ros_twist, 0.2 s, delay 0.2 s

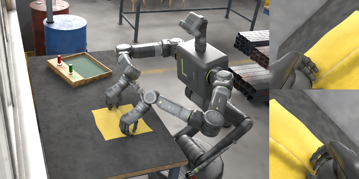R 583 -38 16, 1 -4 -100, 100 -4 1, 20, tips 15 22 124, 21 64 126, 4 49 125, -13 48 122, -28 53 109. L 604 179 15, 2 3 -100, -99 14 -2, 30, tips 15 -12 124, 21 -65 126, 4 -50 125, -12 -50 122, -28 -54 109. Base. Camera 1255 1313 1074, -43 -73 -53, -88 47 8

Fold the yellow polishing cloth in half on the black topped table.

right_twist: {linear: {x: 0.000, y: 0.000, z: 0.000}, angular: {x: 0.00, y: 0.00, z: 0.00}}
right_gripper: {position: 0.000}
right_thumb: {thumb_x: 0.006, thumb_y: 0.048, thumb_z: -0.016}
right_index: {index_x: -0.004, index_y: -0.027, index_z: -0.011}
right_middle: {middle_x: 0.005, middle_y: -0.022, middle_z: -0.006}
right_ring: {ring_x: 0.000, ring_y: -0.006, ring_z: 0.003}
right_little: {little_x: 0.000, little_y: -0.007, little_z: 0.000}
left_twist: {linear: {x: 0.000, y: 0.000, z: 0.000}, angular: {x: 0.00, y: 0.00, z: 0.00}}
left_gripper: {position: 0.000}
left_thumb: {thumb_x: 0.005, thumb_y: -0.071, thumb_z: -0.011}
left_index: {index_x: 0.000, index_y: 0.040, index_z: -0.010}
left_middle: {middle_x: 0.000, middle_y: 0.025, middle_z: -0.006}
left_ring: {ring_x: 0.000, ring_y: 0.000, ring_z: 0.000}
left_little: {little_x: 0.000, little_y: 0.000, little_z: 0.000}
cmd_vel: {linear: {x: 0.000, y: 0.000}, angular: {z: 0.00}}
